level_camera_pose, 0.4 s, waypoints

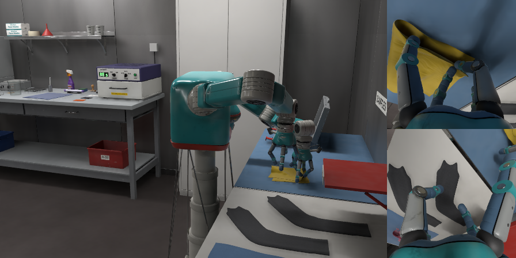R 339 470 1296, 0 100 0, 95 0 -32, 44, tips 0 -29 123, 96 0 108, 0 28 123, -96 0 109. L 472 600 1502, -1 100 1, 89 1 -45, 0, tips 0 17 121, 75 0 122, 0 4 120, -76 0 121. Base. Camera 628, 0 25 97, 100 1 0
R585617574500600500595500468044t500500500i500500500m500500500r500500500 L618650626499600501589501455000t500500500i500500500m500500500r500500500 B500500500

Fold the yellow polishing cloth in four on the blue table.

Rr499500500 L624651623500600500597500477000t500490495m500513490
